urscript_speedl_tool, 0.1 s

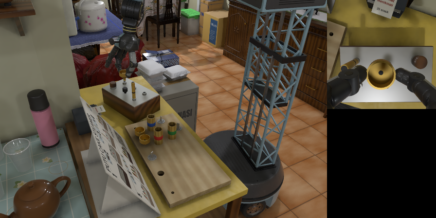R -190 569 1196, -19 97 -17, -67 0 75, 41, tips 0 -34 176, 30 99 175, 0 30 178, -30 105 172. Camera 1595, 0 55 83, 100 1 0

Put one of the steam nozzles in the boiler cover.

speedl(in_tool([-0.088, 0.127, 0.013, 0.17, -0.03, -0.56]), a=5)
rq_move(211)
set_thumb([0.000, 0.000, 0.000])
set_index([0.000, 0.000, 0.000])
set_middle([0.000, 0.000, 0.000])
set_ring([0.000, 0.000, 0.000])
